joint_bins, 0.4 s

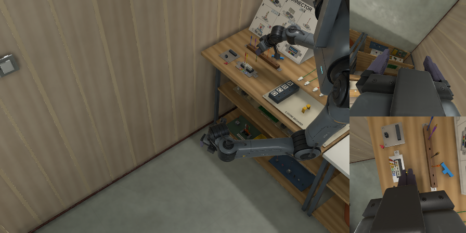R joints -30 2 44 106 -25 -52 38, 235 -574 126, 33 -37 -87, -74 -67 0, 5. L joints 6 -8 7 85 -69 -81 128, 446 103 136, 10 -28 -95, 90 -39 21, 94. Torso joints 619. Base. Camera 424 1053 1496, 12 -63 -76, -99 -12 -6

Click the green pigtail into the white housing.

139 134 105 122 157 119 119 0 128 128 128 128 128 128 128 255 128 128 128 128
